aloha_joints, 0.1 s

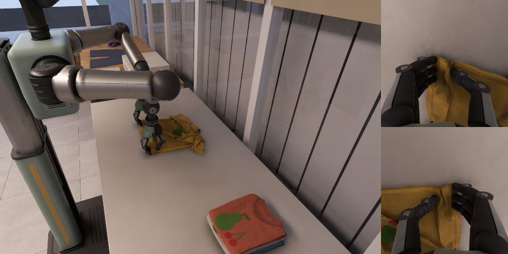R joints 93 29 -119 118 -64 -9 1, 393 -131 18, -3 0 -100, -100 9 3, 26, tips 0 -21 144, 23 23 146, 0 23 146, -23 23 146. L joints 95 28 -122 114 -62 -5 -11, 417 135 18, -3 1 -100, 100 -7 -3, 25, tips 0 20 143, 23 -23 146, 0 -22 146, -23 -22 146. Torso joints 740. Base. Camera 180 -1040 754, 34 76 -55, 91 -41 1
[1.666, 0.488, -2.131, 1.994, -1.074, -0.095, -0.189, 0.20, 0.000, 0.020, 0.143, 0.023, -0.023, 0.146, 0.000, -0.022, 0.146, -0.023, -0.022, 0.146, 1.619, 0.512, -2.080, 2.067, -1.123, -0.158, 0.018, 0.21, 0.000, -0.021, 0.144, 0.023, 0.023, 0.146, 0.000, 0.023, 0.146, -0.023, 0.023, 0.146, 0.740, 0.000, 0.000, 0.000]

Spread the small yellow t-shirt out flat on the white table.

[1.664, 0.486, -2.132, 1.988, -1.074, -0.091, -0.192, 0.24, 0.000, 0.025, 0.144, 0.023, -0.023, 0.146, 0.000, -0.024, 0.146, -0.023, -0.024, 0.147, 1.618, 0.512, -2.081, 2.063, -1.123, -0.161, 0.017, 0.24, 0.000, -0.025, 0.145, 0.023, 0.024, 0.146, 0.000, 0.023, 0.146, -0.023, 0.024, 0.147, 0.739, 0.000, 0.000, 0.000]
